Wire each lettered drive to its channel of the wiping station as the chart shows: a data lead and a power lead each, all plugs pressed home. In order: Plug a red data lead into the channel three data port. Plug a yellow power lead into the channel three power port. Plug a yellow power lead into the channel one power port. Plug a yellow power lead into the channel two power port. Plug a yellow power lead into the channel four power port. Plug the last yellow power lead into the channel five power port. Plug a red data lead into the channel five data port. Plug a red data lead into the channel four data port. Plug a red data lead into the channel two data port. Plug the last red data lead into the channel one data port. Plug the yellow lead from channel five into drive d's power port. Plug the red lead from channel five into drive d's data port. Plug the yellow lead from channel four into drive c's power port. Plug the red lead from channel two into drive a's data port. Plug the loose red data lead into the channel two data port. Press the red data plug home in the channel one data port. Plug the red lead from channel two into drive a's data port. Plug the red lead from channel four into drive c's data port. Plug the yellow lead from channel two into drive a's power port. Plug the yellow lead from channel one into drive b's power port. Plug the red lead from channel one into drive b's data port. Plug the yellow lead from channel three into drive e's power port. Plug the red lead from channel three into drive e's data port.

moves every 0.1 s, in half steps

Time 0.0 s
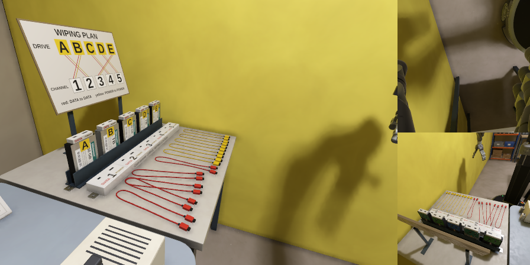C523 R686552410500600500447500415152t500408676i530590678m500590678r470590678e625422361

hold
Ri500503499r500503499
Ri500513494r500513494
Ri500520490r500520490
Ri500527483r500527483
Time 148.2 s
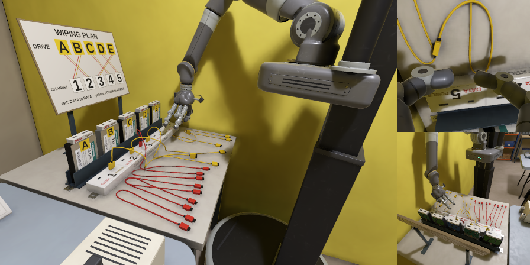C523 R486591498497600495457494410024t500476657i530625657m500523660r470625657e533435485

R554522533
R531514520
R514506508
R503502503
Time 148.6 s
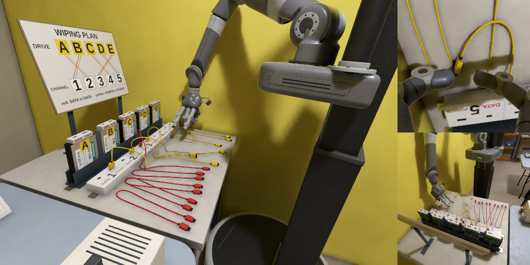C523 R496595504497600494456494410024t500476657i530625657m500523660r470625657e537437489

hold
R500500500
R500502500500502500500
R497510503500512500500
R492520507500522500500
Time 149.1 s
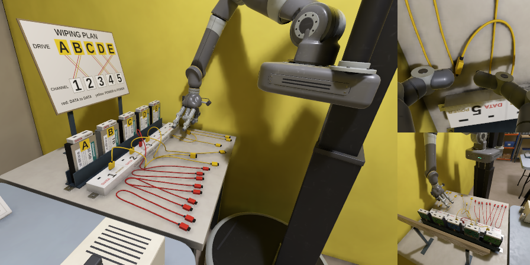C523 R496596505497600494453494412024t500476657i530625657m500523660r470625657e536438489

R487532510500532500500
R485540510500536500500
R490536508500524500500
R497530503502510499500
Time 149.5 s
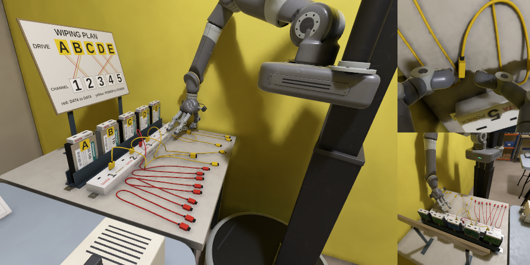C523 R494603507496600495435494424024t500476657i530625657m500523660r470625657e532446490

R500524500
R499522498r500498502
R499520498r500498502
R499516496t500503500m500496500r500496504
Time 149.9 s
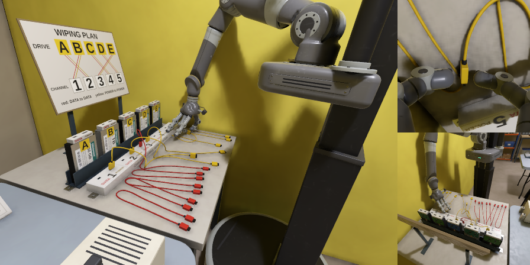C523 R494608508494600494433491426024t500476658i530625657m500523660r470630652e534449492

Rt500504500m500495500
Rt500504500m500495500
Rt500504500m500495500
Rm500495500
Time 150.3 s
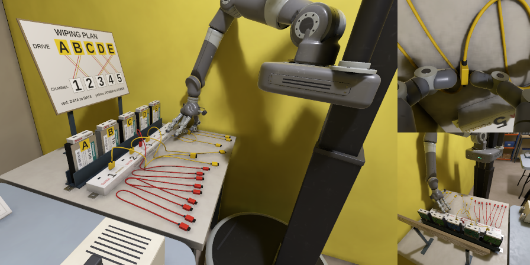C523 R493608507493600494433491426014t500480658i530625657m500517660r470630651e534449493

Rt500503500m500495500
Rt500504500m500495500
Rt500504500m500495500
Rt500499500m500499500
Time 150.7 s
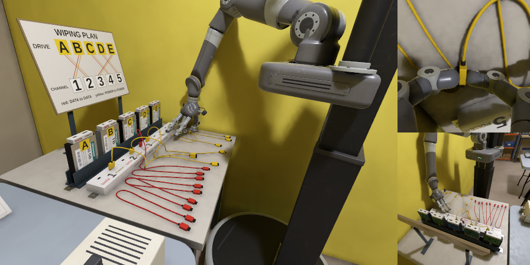C523 R493608507493600494433491426006t500483658i530625657m500512660r470630651e534449493

Rt500501498i500498501m500496497r500494506
R500510496t500504497i500495505m500492495r500491508
Rt500507496i500493506m500489493
Rt500506497i500492506m500490495
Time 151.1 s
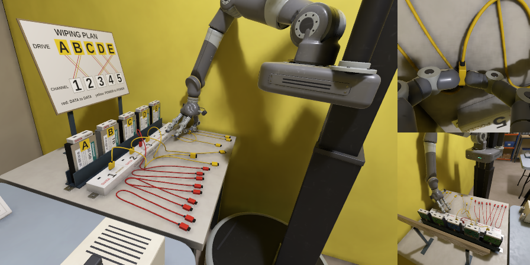C523 R493608507493600494433490426005t500483657i530622660m500511659r470630651e535449493

Rt500507497i500492506m500490495r500491508
Ri500492506r500491508
Ri500492505
Ri500492505
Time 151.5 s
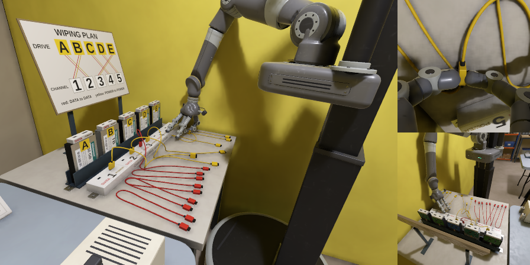C523 R493608507492599494434490426004t500484657i530610668m500511659r470629652e535449493

R501508497t500506497i500492505
R500502496i500492505
R502496493i500492504
R502496484503498492500
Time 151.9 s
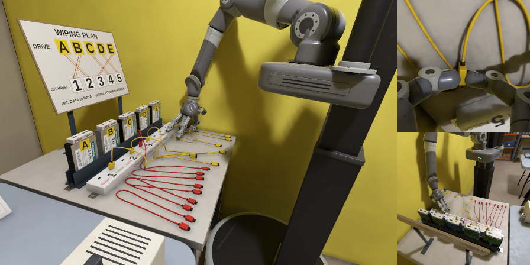C523 R493607507493600494433491426004t500484657i530600674m500511659r470627654e534448492

R504500473504494494500m500489494r500491508
R503504464504492494500i500496501r500492507
R503508463502490495500
R505512470
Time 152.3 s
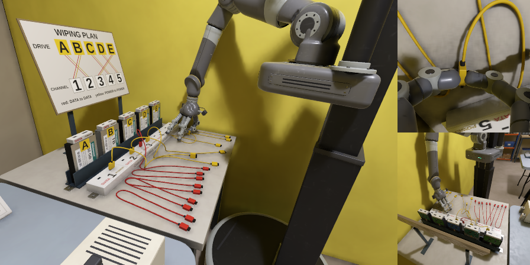C523 R493607502493600494435491424004t500484657i530595676m500511659r470625656e532446490

R507516478503494492500i500501500r500495504
R500510489504496494500t500503498i500508497m500495496r500496504
Rt500496500i500520489m500505499r500498502
R500506496t500491502i500526483m500512501r500499502
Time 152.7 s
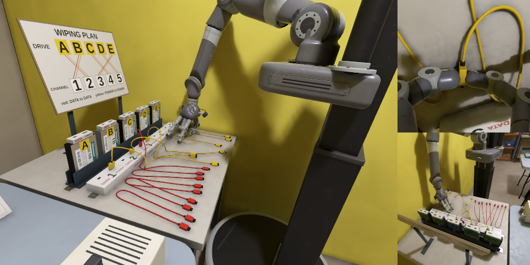C523 R494608498494600494437491423006t500483657i530603672m500512659r470625656e531447489

Rt500490502i500522485m500512501r500499501
Rt500493500
Rt500497500
Rm500501500r500497503
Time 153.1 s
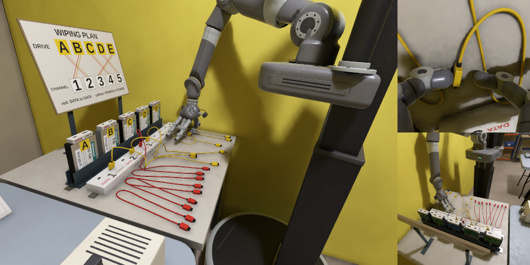C523 R494609498494600494437492422026t500474658i530624658m500523660r470627655e530447488

R499502498r500496504
R499496498
R500490500r500495504
R505490507
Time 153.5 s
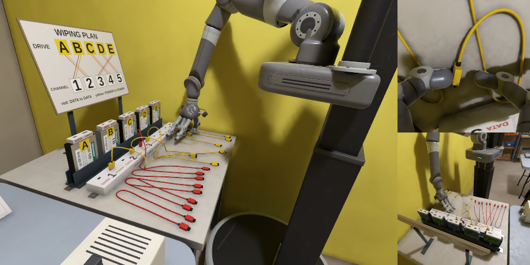C523 R494607498495600495438493422026t500474658i530624658m500524660r470625657e529446487

R511496513
R515500516r500501499
R513498516t500498500m500502500r500503498
R509486512
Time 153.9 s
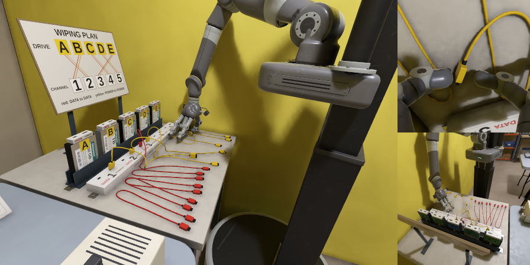C523 R496607501496600495438494422027t500474658i530624658m500524660r470624658e531446489

R503470503
R498456494
R493448492
R493458492
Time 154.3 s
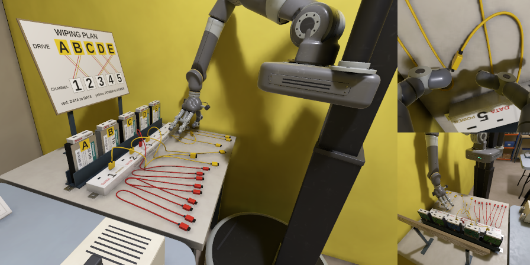C523 R496598501496600495438494422030t500472658i530624658m500525660r470625657e534438487

R496474495
R499490498
R498496501
hold
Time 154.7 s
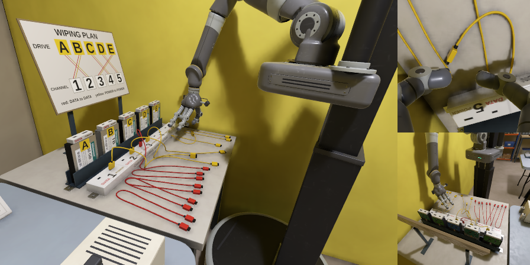C523 R496594500496600495438494422030t500472658i530624658m500525660r470625657e534435486

hold
hold
hold
hold
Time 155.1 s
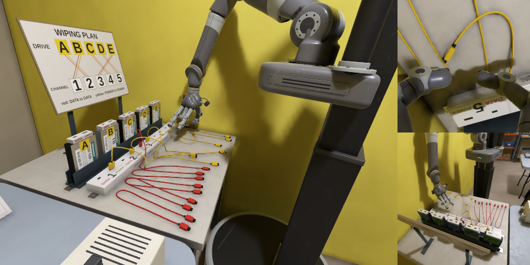C523 R496594500496600495438494422030t500472658i530624658m500525660r470625657e534435486

hold
R505510502500504500500t500503500m500497500
R511520506500508500500t500503499i500500499m500497499r500499501
R519534510500512500500t500503500i500501499m500498500r500499500
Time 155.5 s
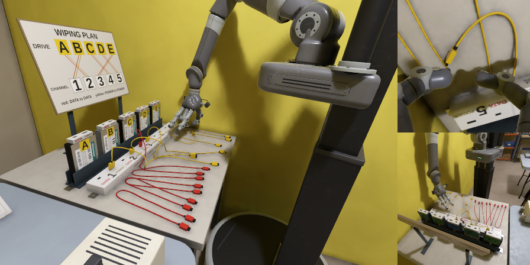C523 R497596501496600495436494423028t500473658i530624658m500524660r470625657e534437486

R522542513500516500500t500502499i500501499m500497499r500499501
R516540509500512500500t500501500i500503497m500499500r500501499
R508532505500506500500t500501499i500502498m500496499r500502498
R503528503t500500501i500504496m500501501r500503497
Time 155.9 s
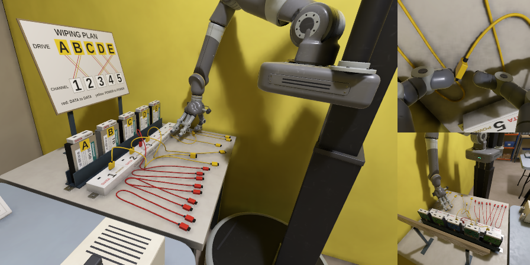C523 R500605503496600495429494430023t500476658i530621660m500521659r470622659e533443489

R503524501m500501501
R500516500r500504496
R499510498t500504500i500504497m500496500r500503497
Rt500506500m500495500
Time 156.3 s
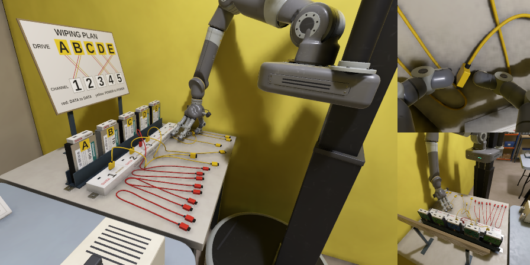C523 R500609503496600495429494430022t500476658i530622659m500521660r470622660e532447490

Rm500495500
Rt500504500m500495500
R500500500t500503500m500495500
Rt500503499m500495500
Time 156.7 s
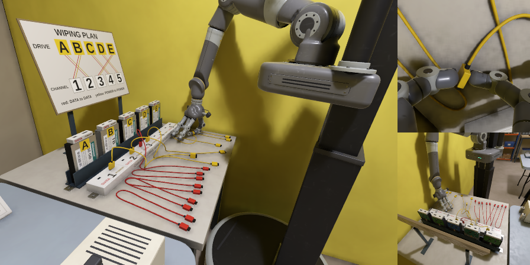C523 R500609503496600495429494430011t500481658i530625657m500516660r470621660e532447490

Rt500504499m500495500
Rt500501499m500498499
Rt500504497i500495504m500493496r500501499
Rt500507496i500493506m500489494r500497503
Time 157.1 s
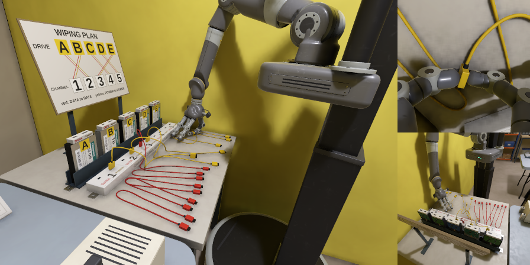C523 R500609503496600495429494430006t500483658i530624658m500513660r470621660e532447490

R500498500i500493506m500488494r500493505
R500492500500502500500i500492506r500492506
R503486497500506500500t500507496i500492506r500492506
R510490487500524500500i500492506r500492505
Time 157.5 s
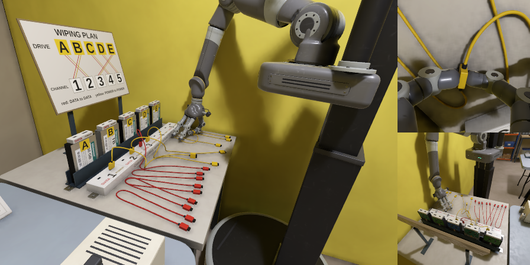C523 R500608503496600496428494431004t500484658i530615665m500511659r470614666e532445490

R517496476500540500500i500492505r500493505
R519500471500548500500i500492505r500495503
R521502470500552500500i500493504r500495503
R523504470500552500500i500493504r500498501
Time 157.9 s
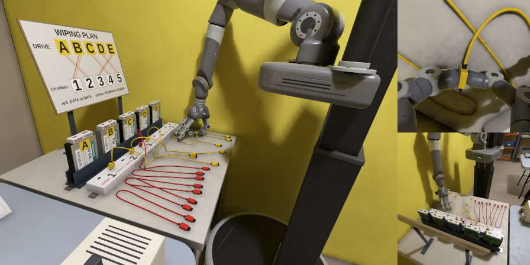C523 R505607497494600497408494461004t500484657i530605672m500511659r470605672e530443486

R521504472502550499500i500494503r500498501
R514506480500536500500
R508508488500522500500t500507497i500497501r500498501
R507506495t500503498i500505497m500494496r500505497
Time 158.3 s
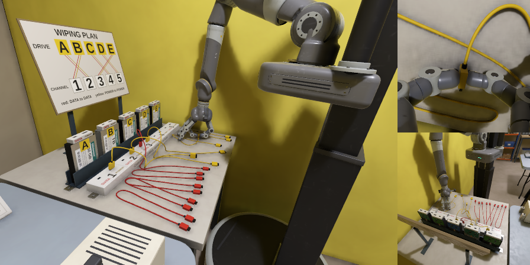C523 R508609492494600499401493489004t500484657i530600674m500511659r470603673e527442484

R502504499t500497500i500516490m500504499r500513491
Rt500492501i500516490m500511500r500514490
Rt500491501i500516488m500511501r500513490
Ri500512490r500511491
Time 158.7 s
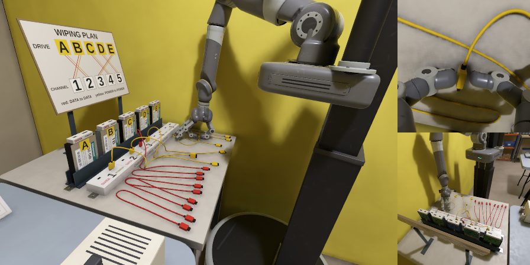C523 R508609492494600500401494490018t500478658i530617663m500520659r470617663e527443484

Rt500497500
hold
Rt500502500i500502499m500499500
R500492500t500502500
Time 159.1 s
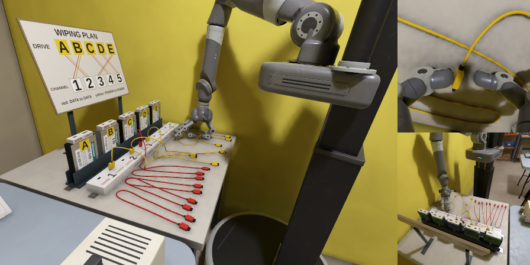C523 R508609492494600500401494490024t500475658i530625656m500523660r470624657e527443484

R500482500
R500470500m500499500
R500462500
R500468500
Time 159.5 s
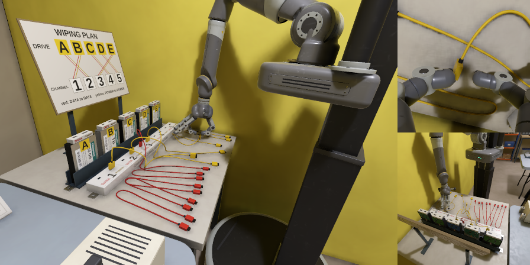C523 R508603492494600500401494490021t500477658i530625657m500521660r470624657e529437482

R500478500
hold
R500498500
hold
hold
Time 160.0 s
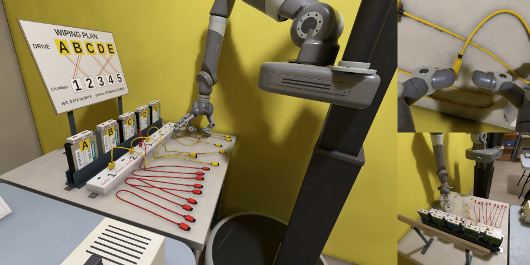C523 R508600492494600500401494490021t500477658i530625657m500521660r470624657e529434481

R494502500499514503500
R488506502500528506500
R484512502501536508500
R481516501500540511500
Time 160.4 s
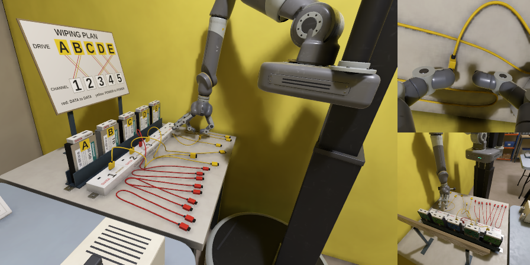C523 R506601492491600501400491504021t500477658i530625657m500521660r470624657e530436482

R487516501500526506500
R498516501501508502500
R504512499
R506504498
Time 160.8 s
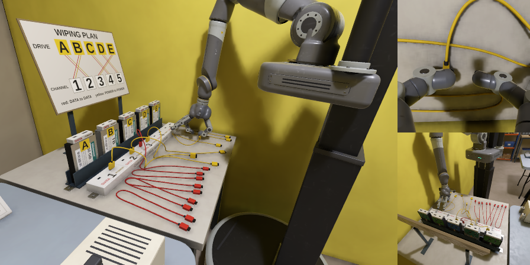C523 R504605493488599503403487520020t500478657i530625657m500521660r470624657e530439484

R510504498
R512502498500500500500t500498502
R514502497499500498500
R512504498499500496500t500497503
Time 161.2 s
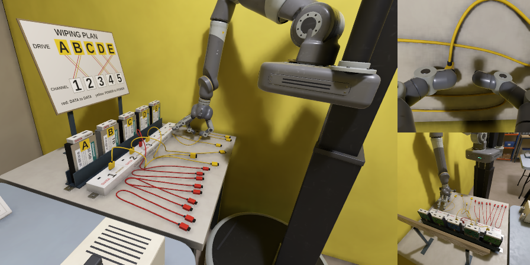C523 R507605492488599502403488520019t500479656i530625657m500521660r470624657e530439484

R512506498499500496500t500496503
R512508498500500496500
R512510498500500496500t500495503
R508512499499498496500
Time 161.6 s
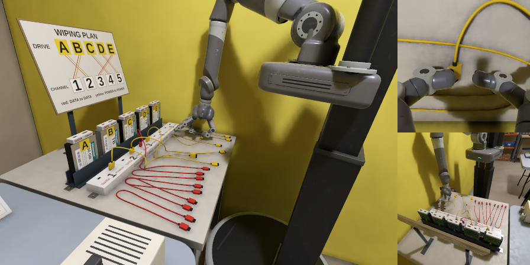C523 R509605491492600502402492520021t500477657i530625657m500521660r470624657e528439483

R506512500
R509508501499500498500t500501499
R510508498t500502499
R507510497499500498500
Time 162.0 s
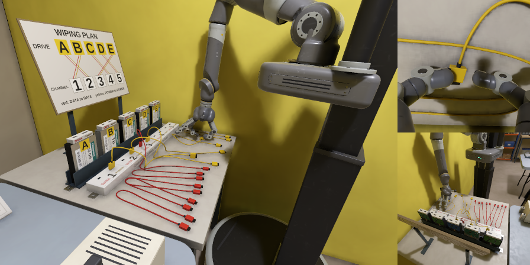C523 R511608491493600501402493520023t500475658i530625657m500521660r470624657e528441484

R507510497
R507508497
R507508497
R507508497
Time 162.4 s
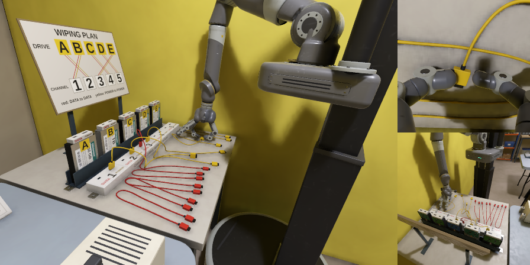C523 R512609491494600501402494520019t500478656i530625657m500521660r470624657e528442484

R506506493
R503504492t500500503m500496500
R500504494t500501502m500495500
Rm500501500
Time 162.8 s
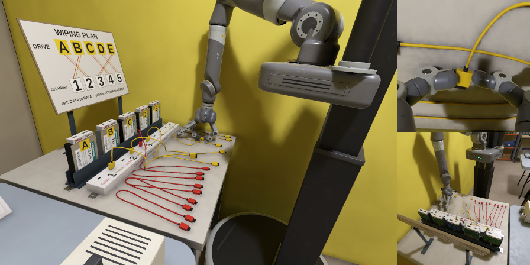C523 R513609490494600501402494520016t500481656i530625657m500520661r470624657e527442484

Rt500501502m500501499
Rt500501502
Rt500501503
Rt500501502
Rt500501502
Rt500501502
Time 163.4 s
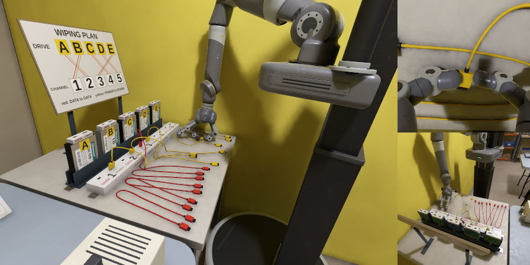C523 R513609490494600501402494520014t500485656i530625657m500522660r470624657e527442484

hold
hold
Rt500500502
Rt500501502
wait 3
Rt500501502
Rt500498501i500499501m500496498
Rt500502499i500496503m500489495r500494505
Rt500505497i500492506m500482491r500493506
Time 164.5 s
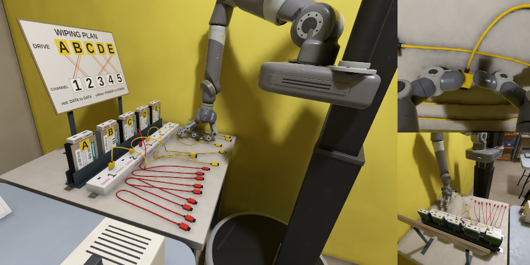C523 R513609490494600501402494520011t500488655i530623658m500522660r470623658e527442484

Rt500507496i500493506m500481490r500492506
Rt500507498i500492506r500492506
Rt500506499i500492506m500491497r500492506
Rt500506499i500492506r500492505
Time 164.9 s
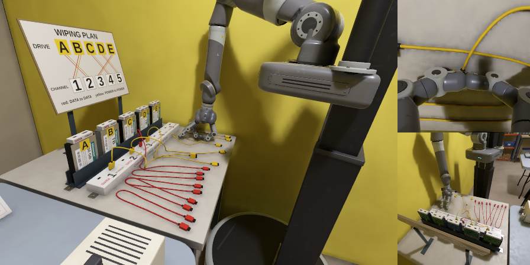C523 R513610490494600501402494520000t500492653i530613666m500510655r470613666e527443484

Rt500498504i500511491m500501505r500512491
Rt500499504m500500505
hold
R500500500i500505496m500497502
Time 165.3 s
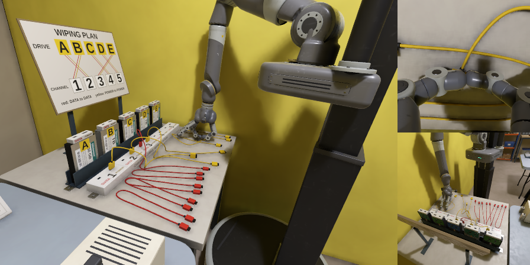C523 R513609490494600501402494520000t500492656i530623658m500511659r470624658e527442484

Rm500496501
Rt500499501m500499500
Rt500504498i500497502m500492495r500498502
Rt500507495i500494506m500486491r500494505
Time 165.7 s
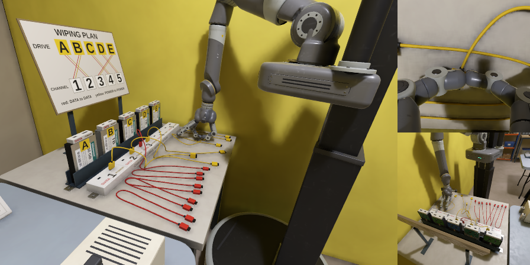C523 R513609490494600501402494520000t500492656i530623659m500510659r470624658e528442484

Rt500509494i500493506m500483489r500492507
R500494500t500506496i500492506m500487492r500492506
R500482500t500502498i500492506m500493496r500492506
R500464500t500498500i500492506m500500499r500492506
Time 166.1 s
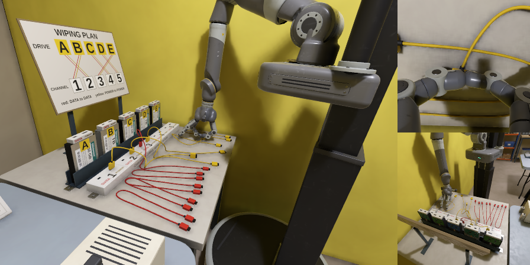C523 R513606490494600501402494520000t500491656i530613666m500509659r470613666e528440483

R502448499t500497501i500492505m500501500r500492505
R500450500i500493505m500501500r500495503
R499466498i500497502r500500499
R500482500t500502499i500501499m500496498r500501499
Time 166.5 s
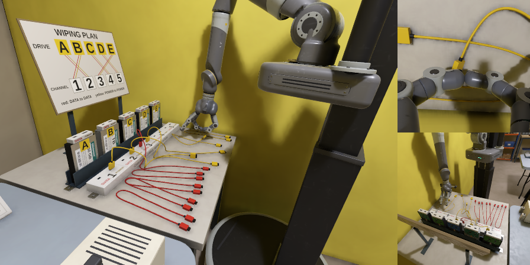C523 R513597489494600501402494520000t500489657i530607671m500511659r470608669e531431480

Rt500507496m500489493r500499500
Rt500510494i500498501m500484490r500494503
Rt500507496i500492505m500489493r500492505
Rt500502499m500495498r500492504
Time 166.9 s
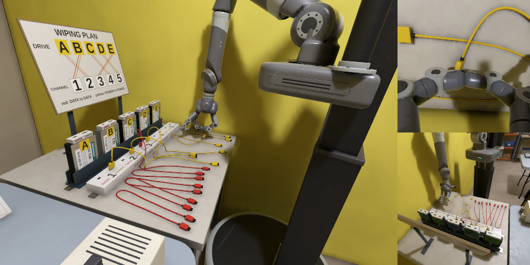C523 R513597490494600501402494520000t500491656i530603673m500509658r470602673e531430480

Rt500498501i500491504m500501501r500491504
Rt500497501i500497502m500503501r500493503
Ri500502499r500503499
Rt500499500i500508496m500500499r500510496
